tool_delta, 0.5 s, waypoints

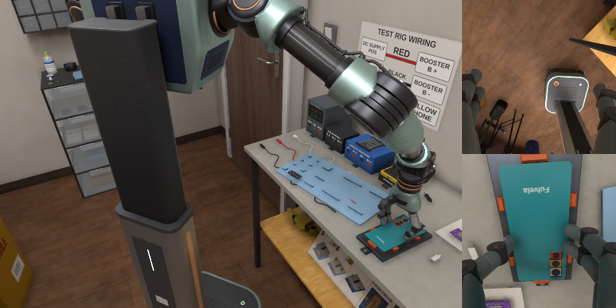R 437 731 707, 0 100 0, -42 0 91, 56, tips 0 -36 145, 12 38 148, -12 37 147. L -235 523 1420, 0 100 0, 89 0 -45, 126, tips 0 75 145, 12 -74 147, -12 -74 147. Base. Camera 775, -3 54 84, 100 6 0

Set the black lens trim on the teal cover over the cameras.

R501501497500500500501t500498501i500499500m500500499 L500499500500500500500 B500500500
